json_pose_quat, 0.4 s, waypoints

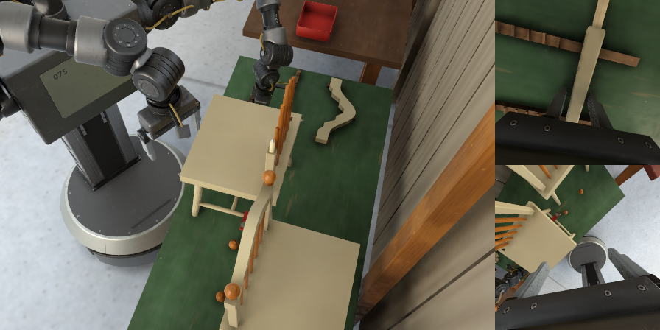R 456 30 534, 0 0 -100, 0 -100 0, 110. L 255 509 23, 0 0 -100, 53 -85 0, 40. Base. Camera 981 -229 1375, -38 34 -86, 66 75 1
{"right": {"position": [0.456, 0.030, 0.534], "rotation": [0.000, 1.000, 0.000, 0.000], "gripper": 0.110}, "left": {"position": [0.255, 0.509, 0.023], "rotation": [0.001, -0.961, -0.275, 0.000], "gripper": 0.040}, "base": [0.000, 0.000, 0.000]}

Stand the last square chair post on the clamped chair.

{"left": {"position": [0.256, 0.508, 0.017], "rotation": [0.001, -0.961, -0.275, -0.001]}}
